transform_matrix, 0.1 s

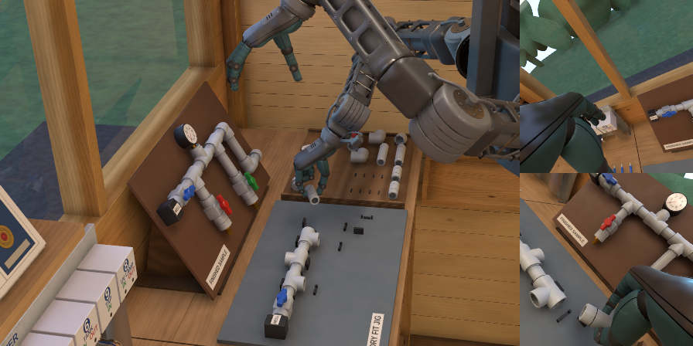R 438 -204 104, 0 0 -100, 100 1 0, 10, tips 15 28 124, 15 62 125, 7 44 63, -10 42 56. L 567 143 553, 0 0 -100, -100 0 0, 96, tips 15 12 123, 21 -106 124, 4 -106 125, -13 -107 122. Base. Camera 686 1536 1107, -6 -88 -47, -99 10 -5
right matrix: -0.014 1.000 -0.004 0.438 1.000 0.014 0.003 -0.204 0.003 -0.004 -1.000 0.104; gripper: 0.010; thumb: 0.015 0.028 0.124; index: 0.015 0.062 0.125; middle: 0.007 0.044 0.063; ring: -0.010 0.042 0.056
left matrix: 0.001 -1.000 -0.001 0.567 -1.000 -0.001 0.000 0.143 0.000 0.001 -1.000 0.553; gripper: 0.096; thumb: 0.015 0.012 0.123; index: 0.021 -0.106 0.124; middle: 0.004 -0.106 0.125; ring: -0.013 -0.107 0.122
base: 0.000 0.000 0.000

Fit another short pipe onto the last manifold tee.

right matrix: 0.231 0.973 0.001 0.443 0.973 -0.231 0.002 -0.180 0.002 0.001 -1.000 0.083; gripper: 0.000; thumb: 0.016 0.044 0.120; index: 0.018 0.047 0.120; middle: 0.007 0.045 0.063
left matrix: 0.001 -1.000 -0.001 0.566 -1.000 -0.001 -0.001 0.143 0.001 0.001 -1.000 0.554
